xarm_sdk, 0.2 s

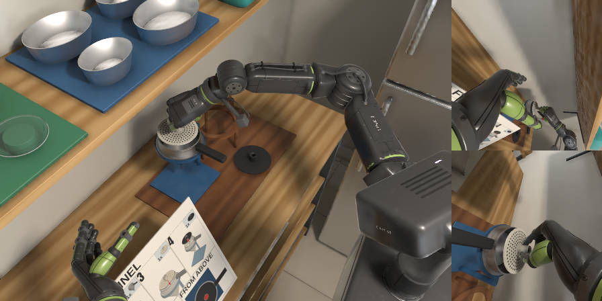R 620 -239 271, 47 -22 -86, 43 90 1, 7, tips 15 30 124, 16 60 125, 6 45 63, -10 43 56, -22 42 51. L 528 139 385, 25 -96 11, -88 -18 43, 96, tips 15 12 123, 21 -106 124, 4 -106 125, -13 -107 122, -28 -104 102. Base. Camera 171 392 1060, 28 -59 -76, -89 -46 3
right.set_servo_cartesian([620.2, -239.3, 271.4, 179.6, 31.2, 154.5])
right.set_gripper_position(61)
right.move_thumb(15.4, 30.5, 124.1)
right.move_index(15.6, 59.9, 125.3)
right.move_middle(6.3, 44.8, 63.0)
right.move_ring(-10.5, 42.6, 56.1)
right.move_little(-21.9, 41.9, 51.3)
left.set_servo_cartesian([527.5, 138.7, 384.9, 75.7, -63.4, 27.6])
left.set_gripper_position(850)
left.move_thumb(15.0, 12.0, 123.1)
left.move_index(21.1, -105.6, 124.2)
left.move_middle(4.0, -106.2, 125.3)
left.move_ring(-12.6, -106.9, 121.5)
left.move_little(-28.1, -104.4, 102.2)
base.move(0.0, 0.0, 0.0)

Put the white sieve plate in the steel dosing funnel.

right.set_servo_cartesian([616.3, -240.3, 264.4, 178.7, 32.2, 154.0])
right.set_gripper_position(0)
right.move_thumb(17.2, 47.0, 118.9)
right.move_index(18.3, 43.8, 119.3)
right.move_middle(6.2, 44.8, 62.8)
right.move_ring(-10.7, 42.9, 55.9)
right.move_little(-21.5, 41.9, 51.3)
left.set_servo_cartesian([527.5, 139.0, 384.9, 75.6, -63.5, 27.7])
